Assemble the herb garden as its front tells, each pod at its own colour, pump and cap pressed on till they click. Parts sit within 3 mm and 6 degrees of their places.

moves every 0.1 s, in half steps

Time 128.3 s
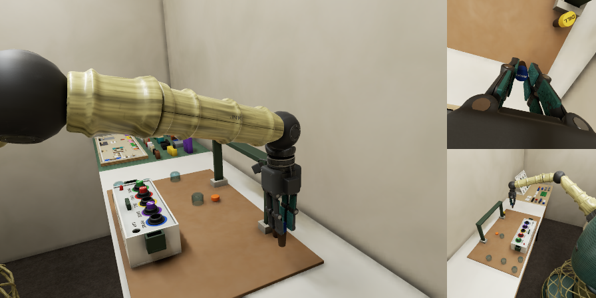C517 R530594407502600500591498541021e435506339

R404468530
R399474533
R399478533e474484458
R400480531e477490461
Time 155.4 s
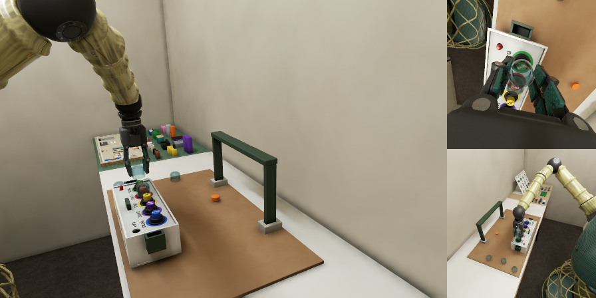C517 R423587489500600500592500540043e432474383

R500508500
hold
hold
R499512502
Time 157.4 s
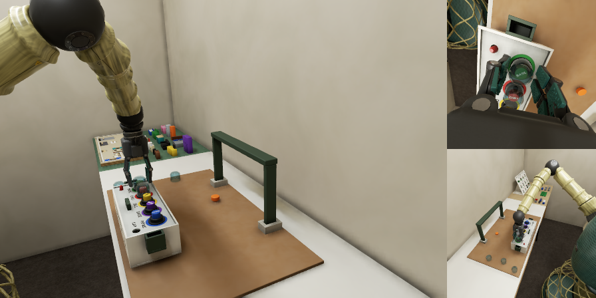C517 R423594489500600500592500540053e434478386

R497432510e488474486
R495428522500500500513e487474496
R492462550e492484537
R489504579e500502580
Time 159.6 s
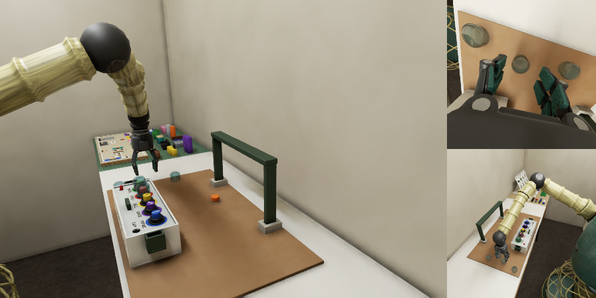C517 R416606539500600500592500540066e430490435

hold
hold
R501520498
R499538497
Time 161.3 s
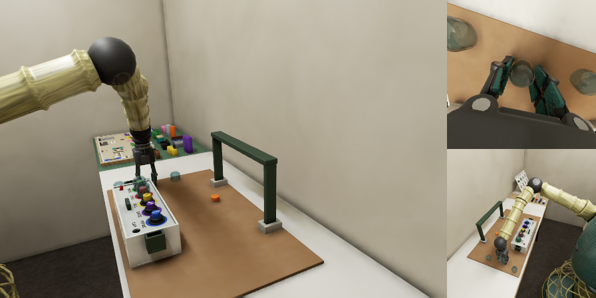C517 R416620539500600500592500540044e431498439

hold
hold
R498476499
R501448498
R502422492e497458472
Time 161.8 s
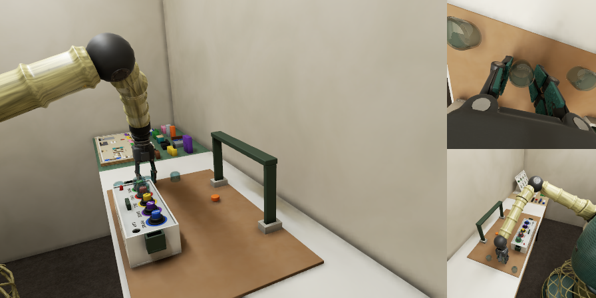C517 R416615538500600500592500540044e430494438

R506408483e499452458
R512406464e502450442
R515412446e502448429
R520428426e506456416
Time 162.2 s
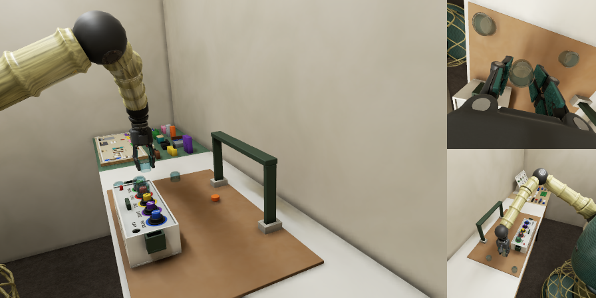C517 R418596531500600500592500540043e430483425

R524444413e507462406
R526460405e509470402
R528466402e505476399
R526468399e504482396
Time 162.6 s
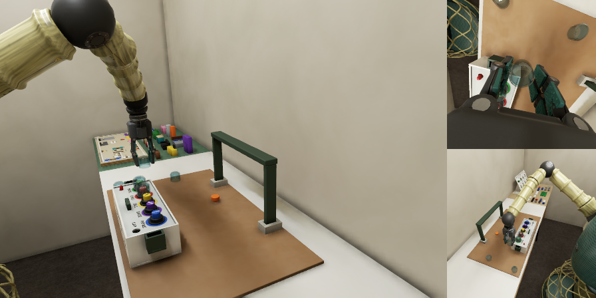C517 R423586512500600501592500540043e432476404

R526470399e501484393
R526470399e496486394
R528470400e491490392
R528468400e489496391
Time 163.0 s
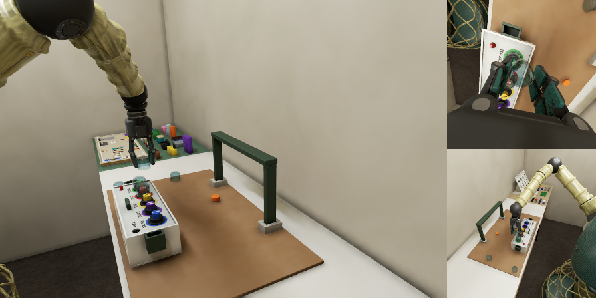C517 R428579490500600501592500540043e431473380

R526470399e485500390
R527480397e483506391
R526498401e484516400
R521528421e494526427
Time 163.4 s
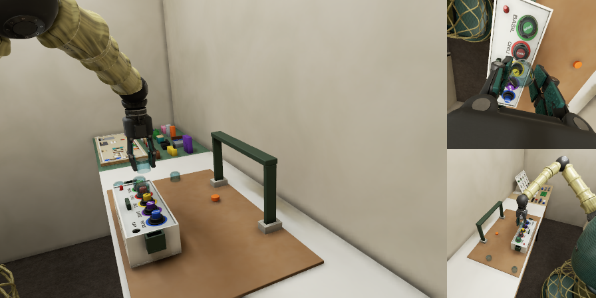C517 R434575468500600501592500540043e428474356

R514556444e505532458
R509562471e511526487
R504550489e510518503
R499526497e506510506
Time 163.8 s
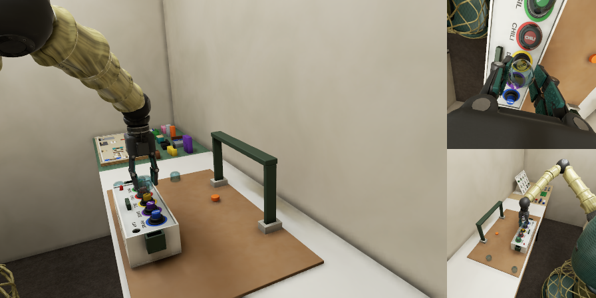C517 R436586460500600500592500540043e429480351

hold
hold
hold
hold
hold
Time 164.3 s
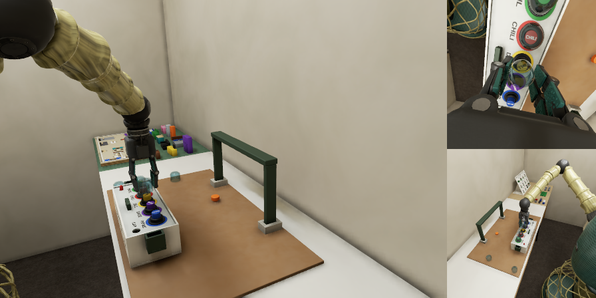C517 R436587460500600500592500540043e430480351

hold
R499500502
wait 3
R499510502
R499522502
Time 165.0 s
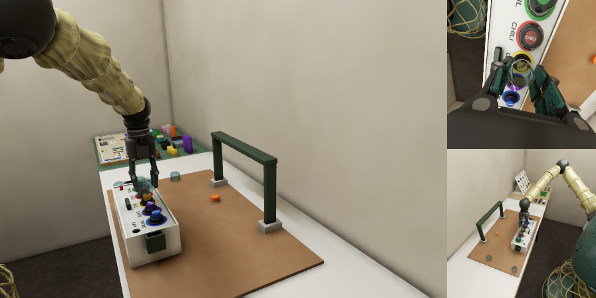C517 R436588460500600500592500540043e430481352

R499530502
R499528502501500498500
R499524502
R500520500
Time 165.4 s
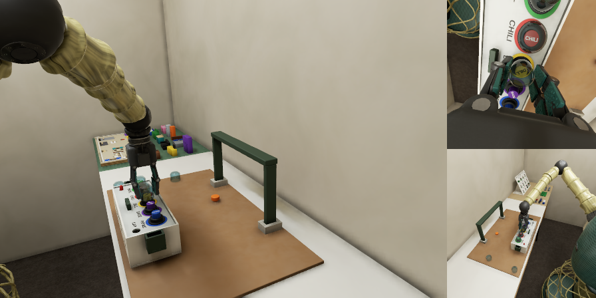C517 R436594460501600500592499540043e431482354

R500516500e506512500
R500510500
hold
R497502501500500500509
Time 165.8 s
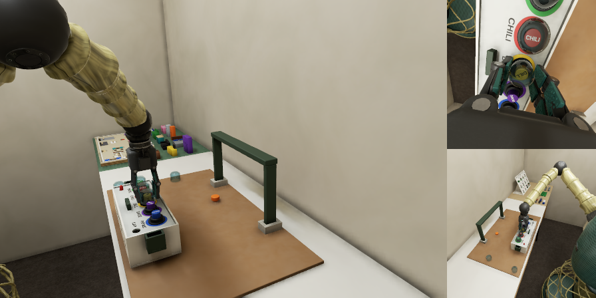C517 R436597460501600500592499540043e432484354

hold
hold
hold
hold
hold
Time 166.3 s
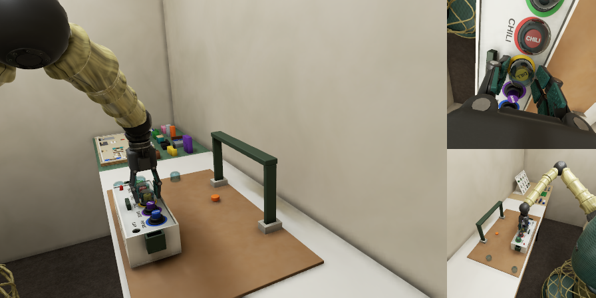C517 R436597460500600500592499540053e432484354

R500476500
R499450502
R493426510e482472490
R484422524500500500513e484470503
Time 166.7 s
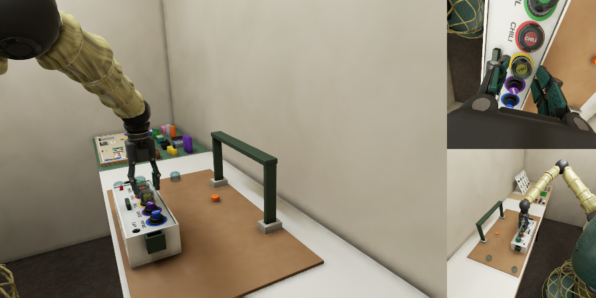C517 R436588461501600500592499540053e430480352

R466452554e497470543
R450488578e508474585
R441512590e513482603
R439516590e510484606
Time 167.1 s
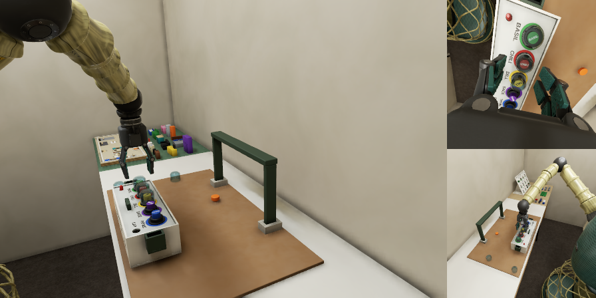C517 R426582476501600500592499540066e430474367

R438516587e508490606
R438516587e504494604
R440516590e500498605
R442516589e496498604
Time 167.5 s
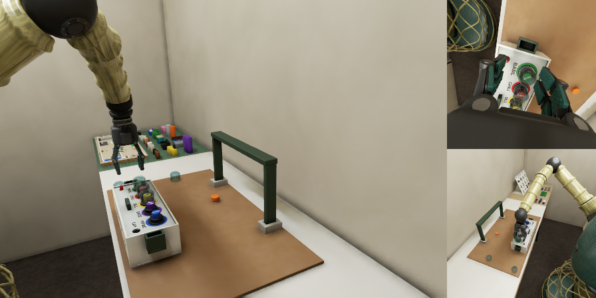C517 R413586495501600500592499540066e431472391

R440516588e493502605
R440516588e490506604
R440516588e484508602
R440516588e480510601
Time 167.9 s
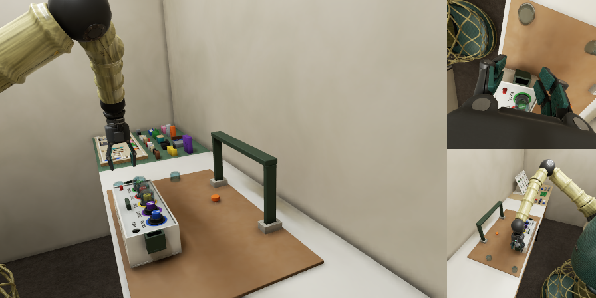C517 R401589514501600500592499540066e428473414

R441520586e479514598
R444526583e478518596
R455544569e483528587
R467558550e490536570
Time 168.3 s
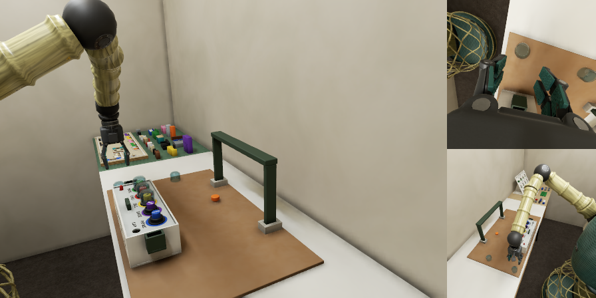C517 R389595531501600500592500540066e424477435

R481558525
R493546508
R497526501
hold
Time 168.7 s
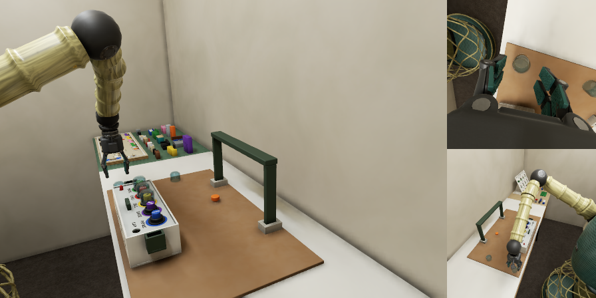C517 R386605535501600500592499540066e423482442

R501500498500500500500
hold
hold
hold
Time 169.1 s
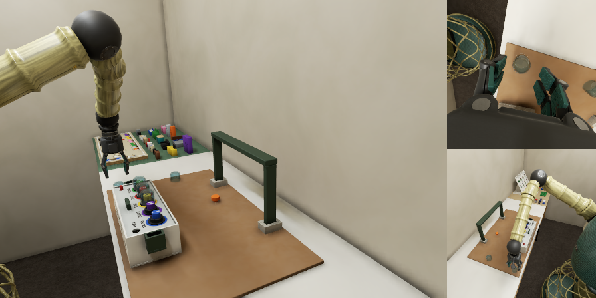C517 R386605535501600500592500540066e423482442

hold
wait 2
R502520501
R502538501499500502500
R502548501e508532513
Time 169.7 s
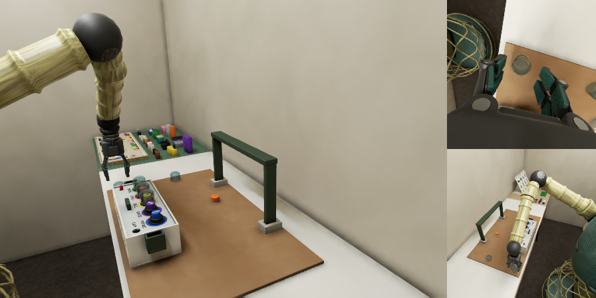C517 R387609535500600500592500540066e423484443

R500544500e506530514
R498538499e502522513
R498528499e501516511
R498522499e501512509
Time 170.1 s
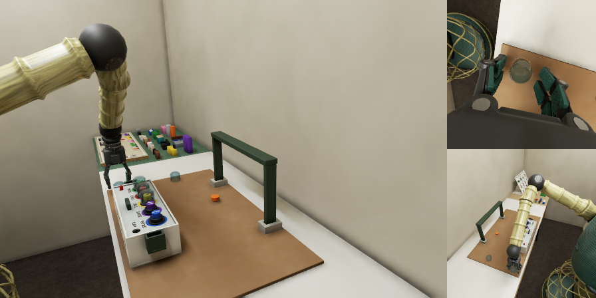C517 R387618535500600500592500540066e424490446

R500516500e500508506
Re499502502
hold
R500498500500500500476
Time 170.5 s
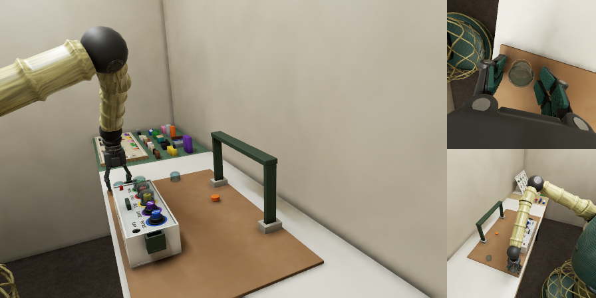C517 R387620535500600500592500540066e424491447

hold
hold
hold
hold
hold
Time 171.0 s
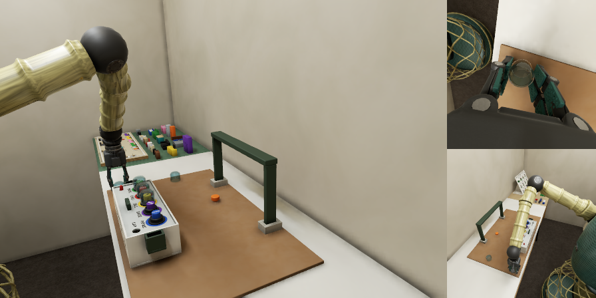C517 R387620535500600500592501540043e424491447

R500476500
R501450498e497472482
R503422497e498458468
R505408491e499452458
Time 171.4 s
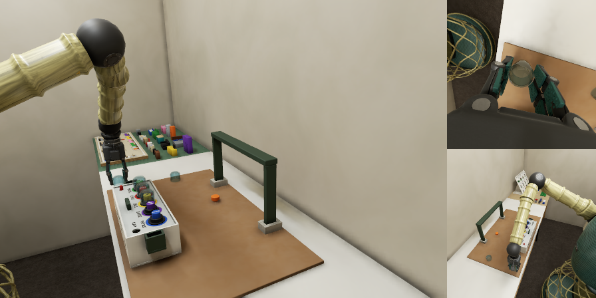C517 R387610535500600500592500540043e424485443

R516404476e503448440
R527410456e507452425
R539430437e514462412
R549446426e519472403
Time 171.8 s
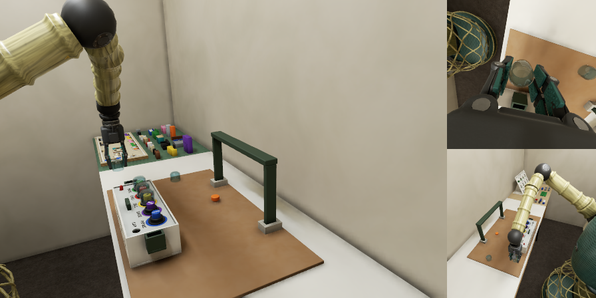C517 R392592526500600500592500540043e425475427

R554464417e520482397
R556476411498500499500e519488397
R555482408e517494396
R556482411e513494395
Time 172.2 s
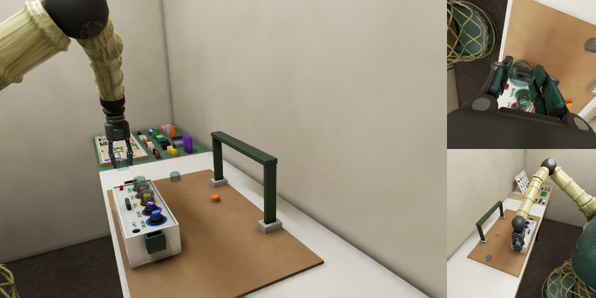C517 R404585507500600500592500540043e430472404

R556480411e507496393
R557480409e503500392
R557482409e499504392
R556480411e496506394
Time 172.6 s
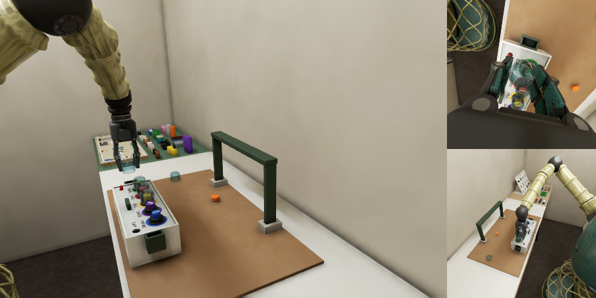C517 R416581487500600500592500540043e430472380

R556482411e492510394
R556480411e488512395
R557482409e485516396
R558480412e482518400
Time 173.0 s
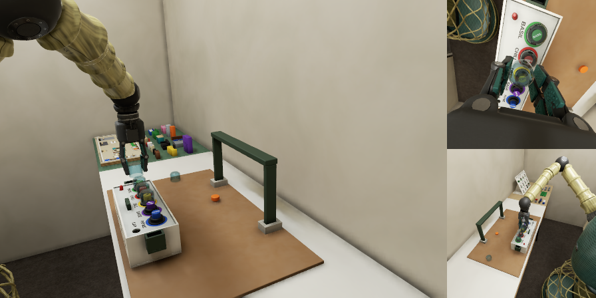C517 R428577468500600500592500540043e428475357

R559486410e479524403
R555496415e480528412
R544526428e490534434
R534552448e500534460
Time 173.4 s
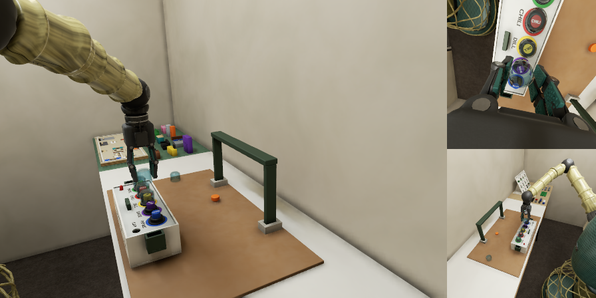C517 R439577450499600501591500540043e424481337

R520558471e507528485
R507546490e508518501
R501526498
hold
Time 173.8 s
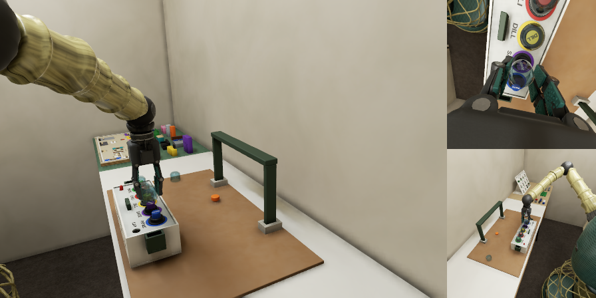C517 R442587446500600500592501540043e426486336

hold
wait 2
R497500501
R497500503
hold
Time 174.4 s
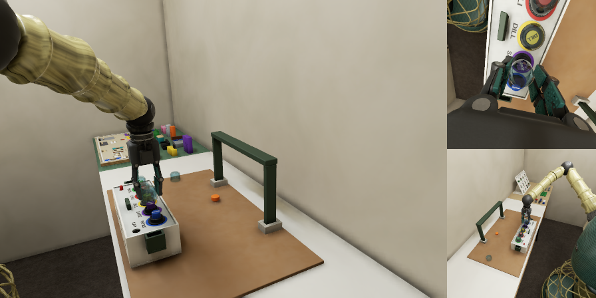C517 R442587446500600500592500540043e426485336

hold
hold
R501510503
R501522504
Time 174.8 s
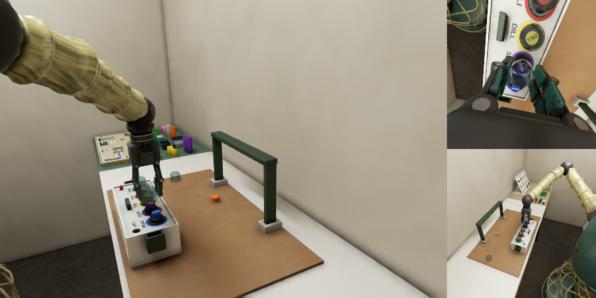C517 R442589446500600500592500540043e426486337

R501530504
R499528502
R498524499
R498520499
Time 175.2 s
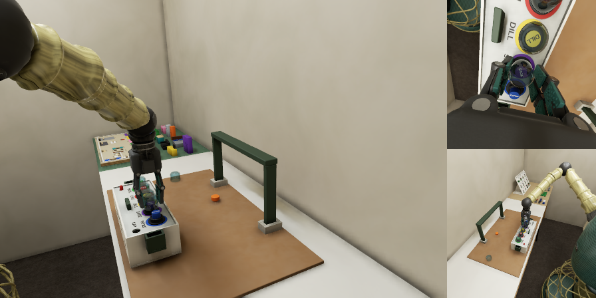C517 R442595446500600500592500540043e428487339

R499514502
R499510502
R500506500
R500502500500500500510
